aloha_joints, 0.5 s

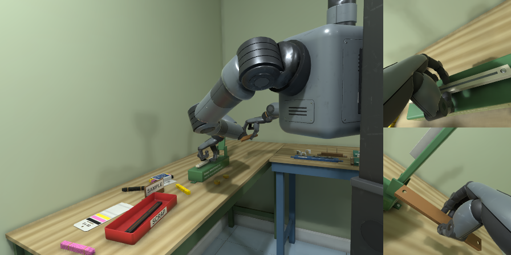R joints 47 43 -42 71 69 -32 -9, 785 -200 149, 30 19 -94, 80 48 35, 20, tips 16 26 124, 25 62 125, 6 63 125, -14 43 57. L joints 59 22 -71 65 30 -88 114, 691 101 59, 1 -3 -100, -58 -81 2, 5, tips 17 -31 107, 25 -60 109, 6 -45 63, -14 -43 57. Torso joints 664. Camera -396 584 392, 93 -35 -13, -36 -93 -5
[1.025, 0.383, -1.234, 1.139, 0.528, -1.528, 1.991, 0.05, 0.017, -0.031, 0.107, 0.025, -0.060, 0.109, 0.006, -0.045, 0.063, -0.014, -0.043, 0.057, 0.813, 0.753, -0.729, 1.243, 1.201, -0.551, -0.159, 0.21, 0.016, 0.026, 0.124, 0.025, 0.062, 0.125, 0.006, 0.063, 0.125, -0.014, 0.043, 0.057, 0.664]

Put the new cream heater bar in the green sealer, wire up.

[1.019, 0.376, -1.239, 1.128, 0.522, -1.517, 1.995, 0.00, 0.018, -0.036, 0.105, 0.025, -0.052, 0.105, 0.006, -0.045, 0.064, -0.013, -0.043, 0.056, 0.813, 0.754, -0.729, 1.244, 1.201, -0.551, -0.158, 0.06, 0.017, 0.038, 0.121, 0.024, 0.056, 0.123, 0.006, 0.058, 0.123, -0.013, 0.043, 0.057, 0.664]
